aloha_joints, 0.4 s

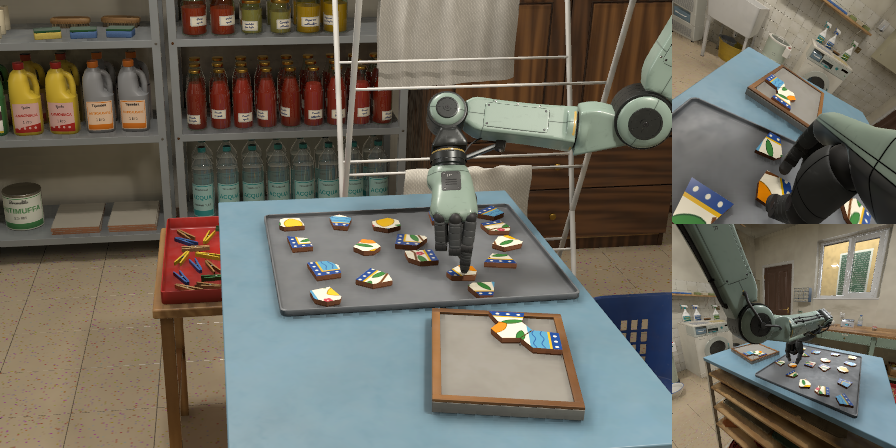R joints -16 16 78 37 -99 -87, 473 238 42, -8 -3 -100, -33 94 0, 17, tips 20 31 149, 20 81 150, 8 53 90, -14 49 80. Torso joints 798. Base. Camera 53 1732 758, 38 -84 -39, -91 -41 1
[-0.278, 0.276, 1.366, 0.652, -1.735, -1.524, 0.15, 0.020, 0.031, 0.149, 0.020, 0.081, 0.150, 0.008, 0.053, 0.090, -0.014, 0.049, 0.080, 0.798, 0.000, 0.000, 0.000]

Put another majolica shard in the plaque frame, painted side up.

[-0.278, 0.276, 1.336, 0.649, -1.709, -1.542, 0.09, 0.020, 0.036, 0.149, 0.021, 0.076, 0.150, 0.008, 0.053, 0.089, -0.014, 0.049, 0.080, 0.798, 0.000, 0.000, 0.000]
